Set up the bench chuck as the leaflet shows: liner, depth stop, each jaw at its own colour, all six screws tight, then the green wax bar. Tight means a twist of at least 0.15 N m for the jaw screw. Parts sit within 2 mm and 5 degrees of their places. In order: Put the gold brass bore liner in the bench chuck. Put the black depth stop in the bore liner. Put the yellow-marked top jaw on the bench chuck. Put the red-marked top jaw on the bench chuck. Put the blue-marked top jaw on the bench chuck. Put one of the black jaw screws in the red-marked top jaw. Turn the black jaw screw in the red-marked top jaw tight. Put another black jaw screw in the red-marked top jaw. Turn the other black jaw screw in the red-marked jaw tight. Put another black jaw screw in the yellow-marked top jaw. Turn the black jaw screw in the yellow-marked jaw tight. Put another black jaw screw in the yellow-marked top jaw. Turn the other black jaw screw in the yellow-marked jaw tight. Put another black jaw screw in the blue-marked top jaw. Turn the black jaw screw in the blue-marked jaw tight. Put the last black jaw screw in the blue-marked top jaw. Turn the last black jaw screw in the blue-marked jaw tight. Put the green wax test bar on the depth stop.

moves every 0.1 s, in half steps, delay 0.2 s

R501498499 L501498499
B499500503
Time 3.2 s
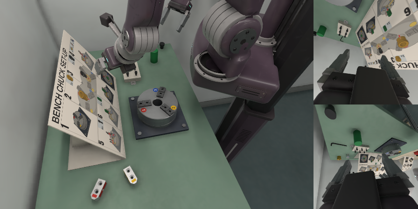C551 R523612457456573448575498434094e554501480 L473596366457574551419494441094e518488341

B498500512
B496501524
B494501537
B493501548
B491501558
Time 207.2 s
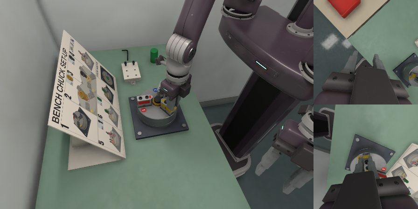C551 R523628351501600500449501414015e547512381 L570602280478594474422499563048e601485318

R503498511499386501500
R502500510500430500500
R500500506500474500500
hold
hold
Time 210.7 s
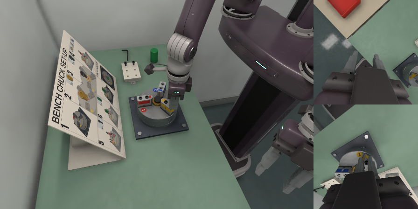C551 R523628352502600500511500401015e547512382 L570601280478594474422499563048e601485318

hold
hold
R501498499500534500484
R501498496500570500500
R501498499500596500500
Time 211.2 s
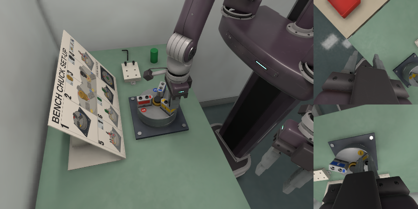C551 R523628352501600501514500401011e547512382 L570602280478594474422499563048e601485318

R500498497500612500500
R499498496500620500500
R496498496501622499500
R494498497501622499500
R493498499500622500500
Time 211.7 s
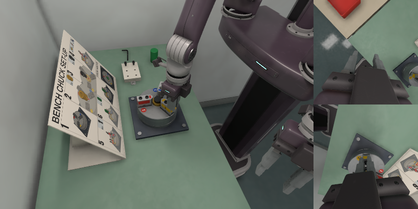C551 R522628350501600500423501436010e546513381 L570601280478594474422499563048e602484319

R493498501500620500500
R492498503501612499500
R496498504501572499500
hold
R500498503
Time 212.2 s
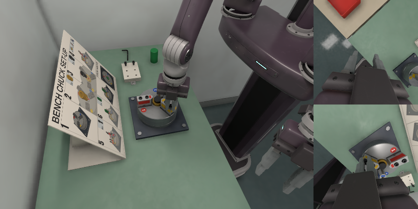C551 R521628349502600500404502527010e545514381 L570602280478594474422499563048e601484319

hold
R500498503500494500515
R503496503499468501505
R506496503499434501500
R509496503499406501500
R510498504499388501500
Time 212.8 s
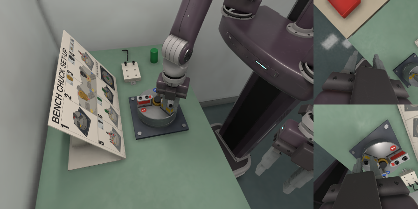C551 R521628349502600500401502513015e546513381 L570601280478594474422499563048e601485318

R510498507499380501500
R509498508500378500500
R509498508500378500500
R506500508499380501500
R503500511499380501500
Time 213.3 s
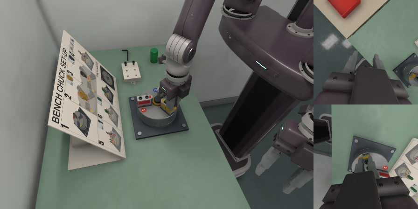C551 R523628350502600500440501420015e547512381 L570601280478594474422499563048e601485318

R502500513499388501500
R500500508497430500500
R501498504499474499500
R503498503500496500500
hold
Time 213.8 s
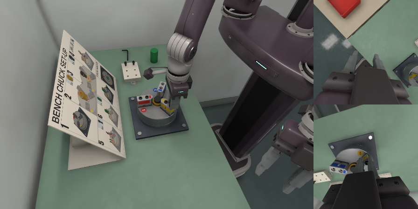C551 R523628352501600500521500402015e547512382 L570601280478594474422499563048e601485318

hold
R500498500500534500484
R500498497501570499500
R500498497501596499500
R499498496500612500500
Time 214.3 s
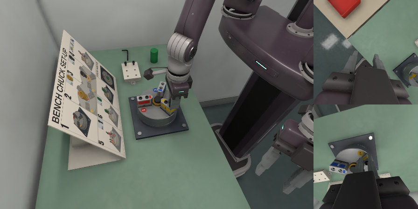C551 R523628352501600500506500400011e547512382 L570602280478594474422499563048e601485318

R496498496500620500500
R494498497501620499500
R493498499501620499500
R492498500503620500500
R492498503503622500500
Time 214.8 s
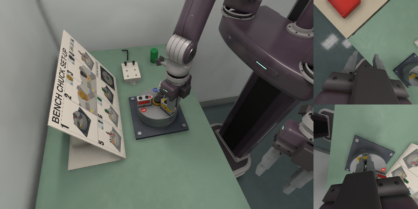C551 R522628350502600500417501445010e546513381 L570601280478594474422499563048e602484319

R492498506501612499500
R494498506500572500500
hold
R500498506501504501500
hold
